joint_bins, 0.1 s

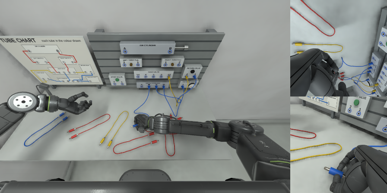R joints 44 33 -87 115 17 -47 86, 382 54 25, -16 47 -87, 95 33 0, 2, tips 14 28 90, 15 48 91, 5 38 53, -8 34 48, -18 35 43. L joints -21 72 14 122 112 -52 132, 428 246 222, 47 -88 3, 5 7 100, 15, tips 14 -21 91, 14 -59 92, 5 -37 62, -9 -34 55, -18 -33 50. Torso joints 710. Base. Head 0 52. Camera 128 1 614, 62 0 -78, 0 -100 0

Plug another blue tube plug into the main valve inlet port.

123 131 135 131 131 129 138 1 128 128 128 128 128 128 128 128 128 128 128 128 128 128 128 128 128 128 128 128 128 128 46 128 128 128 128 128 128 128 128 128 128 128 128 128 128 128 128 128 128 128 128 128
